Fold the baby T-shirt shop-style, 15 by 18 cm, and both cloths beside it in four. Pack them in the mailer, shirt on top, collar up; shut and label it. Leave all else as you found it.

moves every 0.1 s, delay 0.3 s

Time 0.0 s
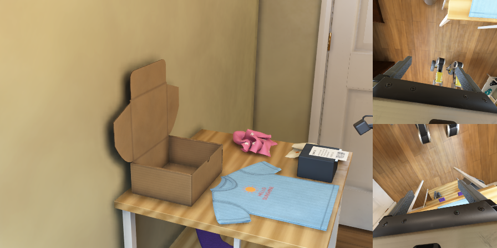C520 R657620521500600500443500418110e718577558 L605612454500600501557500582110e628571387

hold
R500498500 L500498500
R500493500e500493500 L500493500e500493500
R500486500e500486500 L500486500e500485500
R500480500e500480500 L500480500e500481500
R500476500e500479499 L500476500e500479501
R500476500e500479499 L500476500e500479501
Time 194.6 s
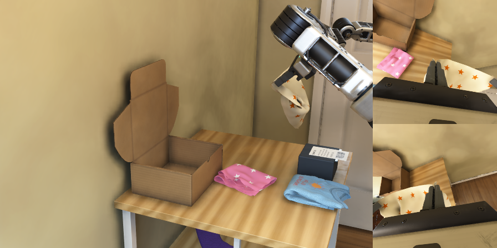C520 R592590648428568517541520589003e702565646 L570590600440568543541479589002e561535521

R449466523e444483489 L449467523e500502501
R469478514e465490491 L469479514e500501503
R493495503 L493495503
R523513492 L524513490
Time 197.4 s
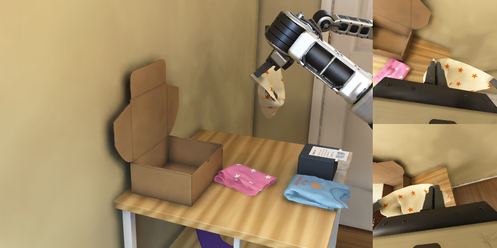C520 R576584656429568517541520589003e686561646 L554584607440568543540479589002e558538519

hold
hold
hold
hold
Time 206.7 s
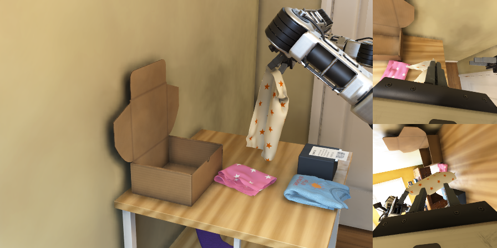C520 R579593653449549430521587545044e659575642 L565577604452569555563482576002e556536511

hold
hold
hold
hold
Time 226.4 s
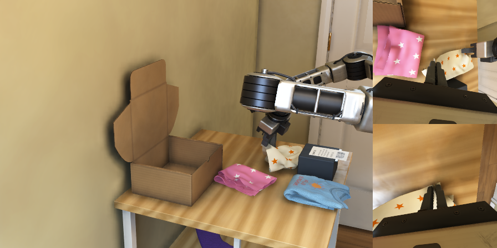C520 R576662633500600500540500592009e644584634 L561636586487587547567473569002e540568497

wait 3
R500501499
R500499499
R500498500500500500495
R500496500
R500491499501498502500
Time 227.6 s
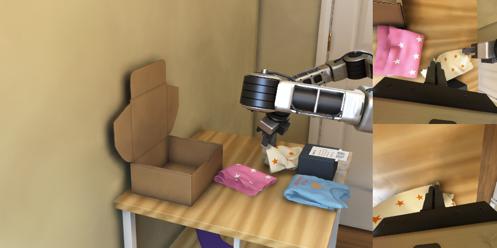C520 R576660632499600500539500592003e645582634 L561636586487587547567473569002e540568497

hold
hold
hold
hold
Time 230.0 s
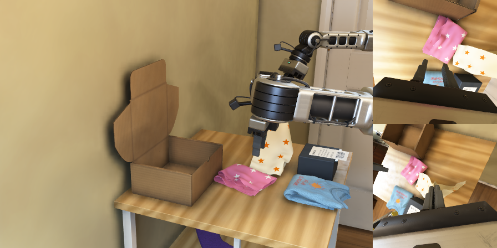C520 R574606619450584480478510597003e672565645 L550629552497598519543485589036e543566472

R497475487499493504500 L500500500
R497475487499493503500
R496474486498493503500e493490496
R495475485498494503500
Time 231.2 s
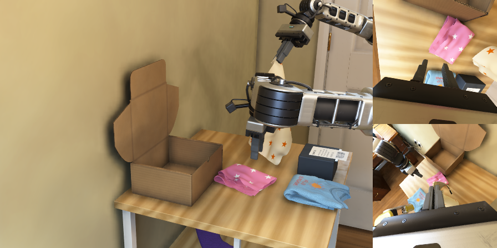C520 R569572601446573457447510584003e665558641 L548629548498599516541486590036e544567468

hold
hold
hold
hold
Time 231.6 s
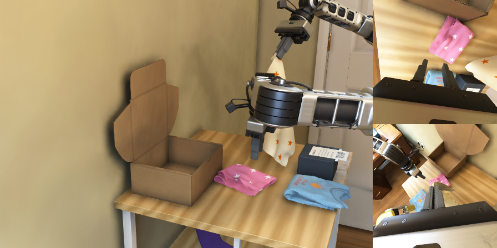C520 R568569599446572455445510583003e663557640 L548629548498599516541486590036e544567468

hold
hold
hold
hold
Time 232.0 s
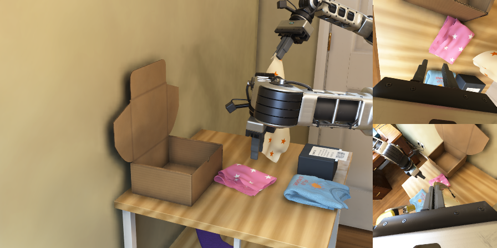C520 R568569599446572456445510583003e663557640 L548629548498599516541486590036e544567468

hold
hold
hold
hold
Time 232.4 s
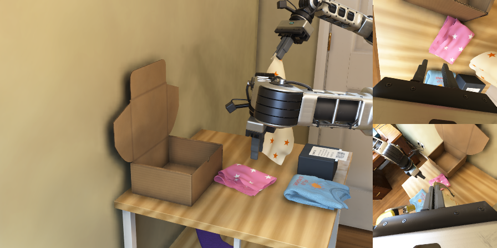C520 R568570599446572456445510583003e663557640 L548629548498599516541486590036e544567468

hold
hold
hold
hold
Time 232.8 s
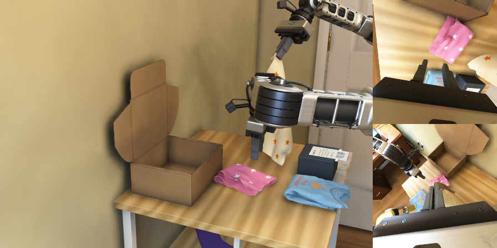C520 R568570599446572456445510583003e663557640 L548629548498599516541486590036e544567468

hold
hold
hold
hold
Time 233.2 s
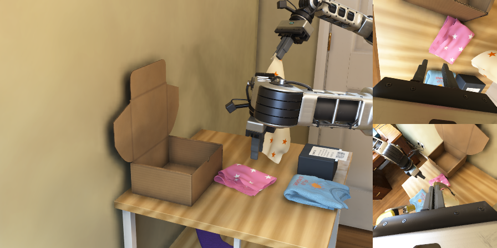C520 R568570599446572456445510583003e663557640 L548629548498599516541486590036e544567468

hold
hold
hold
hold
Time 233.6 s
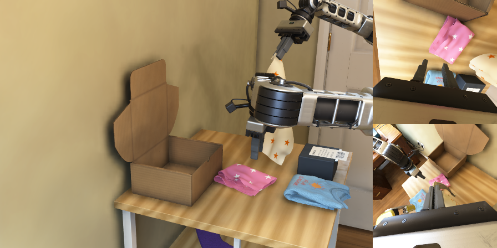C520 R568569599446572456445510583003e663557640 L548629548498599516541486590036e544567468

hold
hold
hold
hold
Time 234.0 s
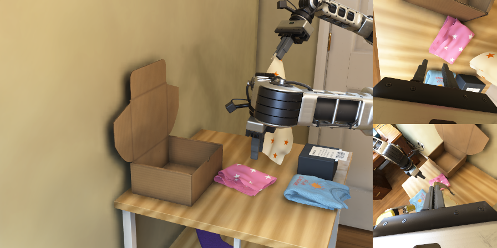C520 R568569599446572456445510583003e663557640 L548629548498599516541486590036e544567468

hold
hold
hold
hold
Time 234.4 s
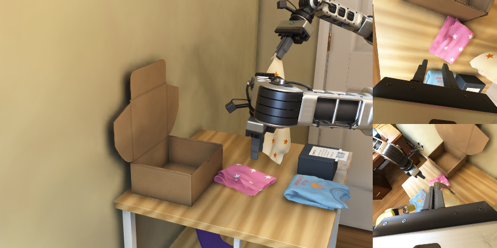C520 R568570599446572456445510583003e663557640 L548629548498599516541486590036e544567468

hold
hold
hold
hold
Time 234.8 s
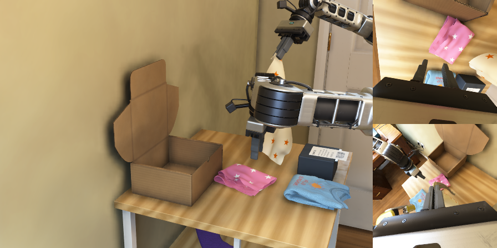C520 R568570599446572456445510583003e663557640 L548629548498599516541486590036e544567468

hold
hold
hold
hold
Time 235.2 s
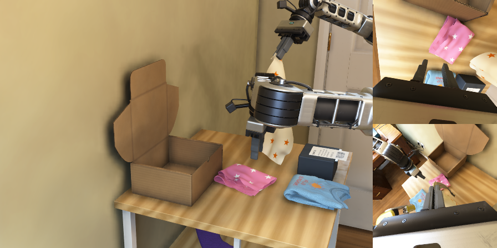C520 R568570599446572456445510583003e663557640 L548629548498599516541486590036e544567468

hold
hold
hold
hold
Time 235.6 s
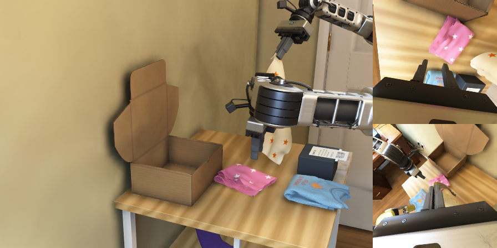C520 R568570599446572456445510583003e663557640 L548629548498599516541486590036e544567468

hold
hold
hold
hold
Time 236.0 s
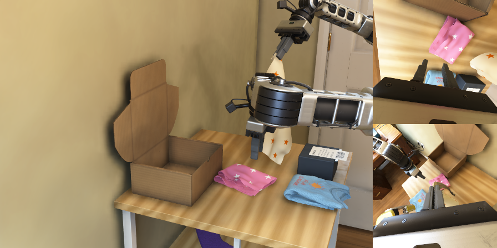C520 R568570599446572456445510583003e663557640 L548629548498599516541486590036e544567468

hold
hold
hold
hold
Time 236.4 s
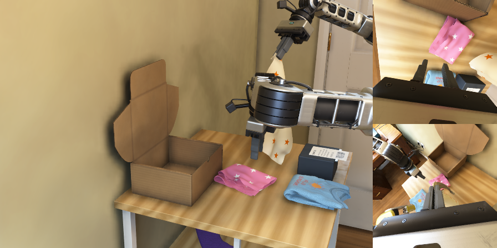C520 R568570599446572456445510583003e663557640 L548629548498599516541486590036e544567468

hold
hold
hold
hold
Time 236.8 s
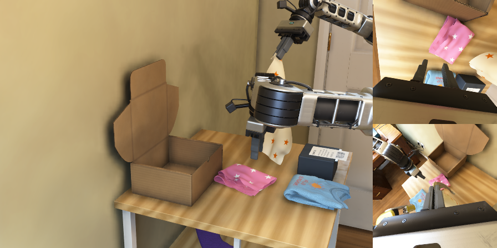C520 R568570599446572456445510583003e663557640 L548629548498599516541486590036e544567468

hold
hold
hold
hold
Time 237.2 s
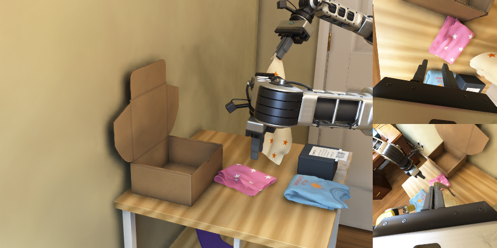C520 R568570599446572456445510583003e663557640 L548629548498599516541486590036e544567468

hold
hold
hold
hold
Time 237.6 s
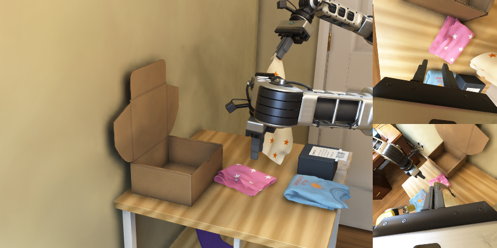C520 R568569599446572456445510583003e663557640 L548629548498599516541486590036e544567468

hold
hold
hold
hold
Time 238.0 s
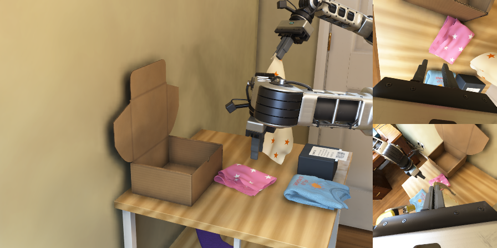C520 R568570599446572456445510583003e663557640 L548629548498599516541486590036e544567468

hold
hold
hold
hold
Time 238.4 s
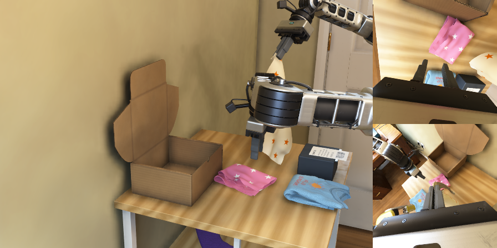C520 R568570599446572456445510583003e663557640 L548629548498599516541486590036e544567468

hold
hold
hold
hold
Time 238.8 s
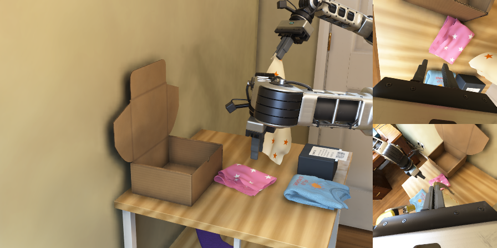C520 R568570599446572456445510583003e663557640 L548629548498599516541486590036e544567468

hold
hold
hold
hold
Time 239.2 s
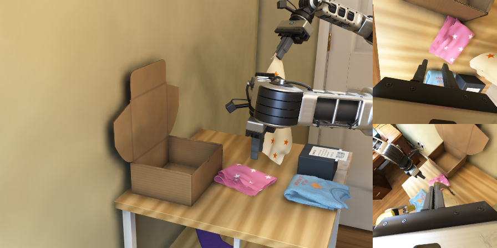C520 R568570599446572456445510583003e663557640 L548629548498599516541486590036e544567468

hold
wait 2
R499499501500502500500 L502499502500500501500
R498498502500506500500 L504497504501500503500
R497497502500509500500 L506496506501499505500
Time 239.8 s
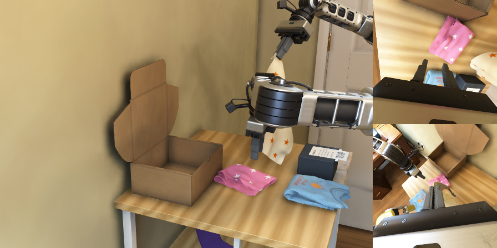C520 R568569599446572456445510583003e663557640 L548629548498599516541486590036e544567468

R496496503500511500500 L508496507502499506500
R495495504500512501500 L508495508502499507500
R495495504500513501500 L508495509502499507500
R495496504500513500500 L509495509502500506500
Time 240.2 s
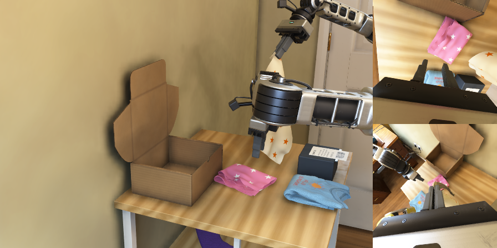C520 R568569600443572460452510587003e664555640 L550628550494598517541487590036e544566470

R495496503500512500500 L509496509501500506503
R495496503500512500500 L509496509501499507500
R496496504500513500500 L509495510502499507500
R496496504500513500500 L510495511502500506500e500489518
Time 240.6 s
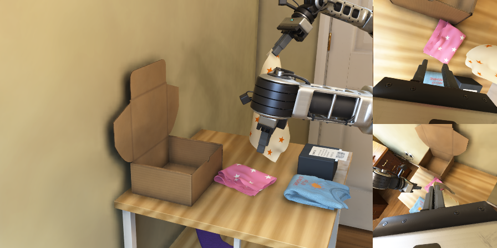C520 R565567602436571472469510595003e665551639 L553626554484597520541488590036e543564474

R495496504500513500500 L510495511502500506500
R495497504500513500500 L510495511502499506500
R496497504500512500500e499486491 L510496511502499507500
R496497504500512500500 L510496512502499507500
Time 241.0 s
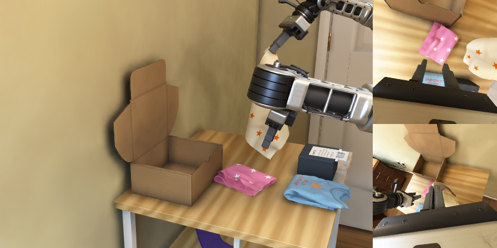C520 R563565603432571484488511599003e665546637 L558624558474594522542490590039e543560482

R496497504500513500500 L510496512502500506500
R496498504500513500500 L510495512502500507500
R496498504501513500500 L510496512502499507500
R496498504501512500500 L511496513502499508500
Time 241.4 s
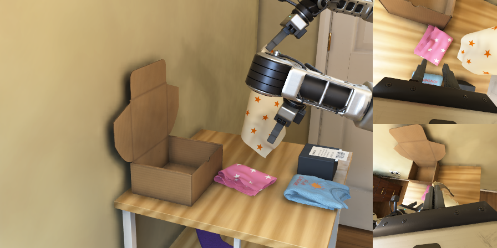C520 R561564605430571497507511599003e665541633 L562622563464590524541492591039e543556492

R496498503500512500500 L510496514502500508500
R496498503500513500500 L511495514502500508500e510490529
R495498502500513500500 L511495514503500508500e512490529
R495498502500512500500 L511495515503500508500
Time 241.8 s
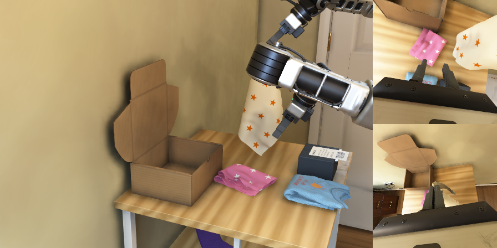C520 R559563607431571511526510596003e663536629 L567620569454585526541494591039e545553503

R496498502500512500500 L511496515502500508500
R496498503500513500500 L512496516502500508500
R496498502500513500500 L512496516503500508500
R496499501500512500500 L512495516503500508500
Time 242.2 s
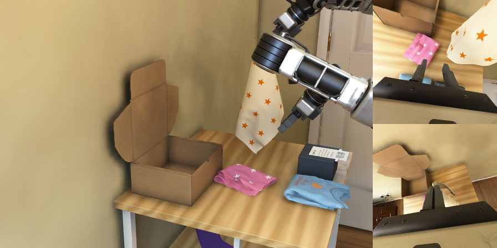C520 R557562608434572524544510589003e659532624 L571618575444578529542495591039e550549516

R495499501500512500500 L512495516503500508500
R495499501500513500500 L513496517503500508500
R496499501501513500500 L513496518502500508500e523497525
R496499501501512500500 L513496518502500508500e525497524
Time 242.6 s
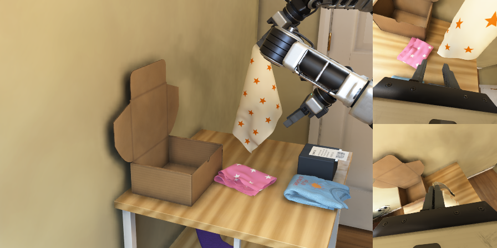C520 R556561609440572536560511579003e654530618 L577616582435569532542497591039e557548529

R496499501500512500500 L512496517502500508500
R497499501500510500500 L510497514502500506500
R498500500500507500500 L507497510502500504500
R499500500 L504498505
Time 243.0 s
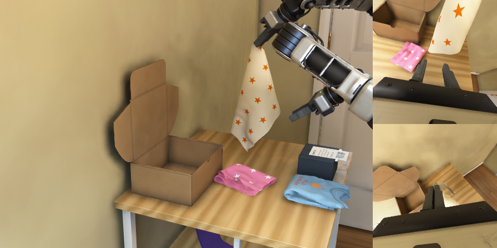C520 R554561609448571547574510567003e648528611 L582614590427559534542499591039e567547541

R499500500500501500500 L502500502500500501500
hold
hold
hold
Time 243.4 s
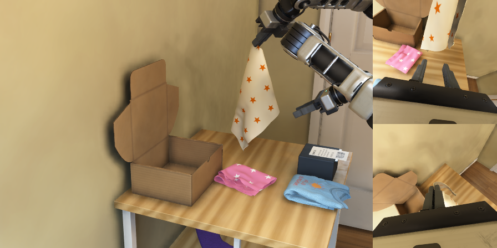C520 R553561609454572552581510558003e645528607 L585613594423553535541500591039e573548546

hold
hold
hold
hold
